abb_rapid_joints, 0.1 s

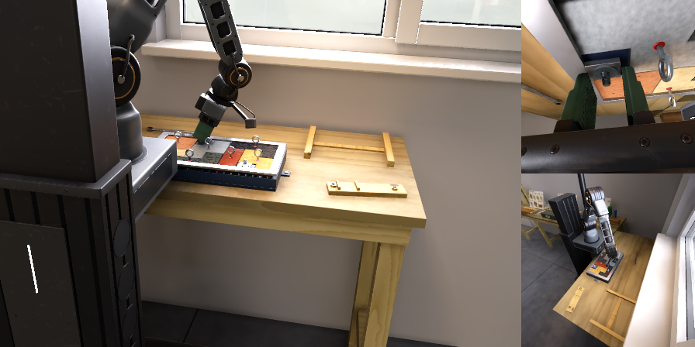R joints 31 32 123 31 45 29, 371 -110 65, -3 44 -90, -100 -6 0, 30. Torso joints 515. Base. Camera -794 -443 497, 90 14 -41, 17 -99 4
MoveAbsJ [31.3,32.3,123.2,30.8,44.6,29.3], vmax, fine, tool0;
g_MoveTo 30.1;
Set_torso [515.4];
Set_base [0.0,0.0,0.0];

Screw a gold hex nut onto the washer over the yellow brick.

MoveAbsJ [31.6,30.4,123.3,29.7,46.2,30.3], vmax, fine, tool0;
Set_base [0.2,0.0,0.0];
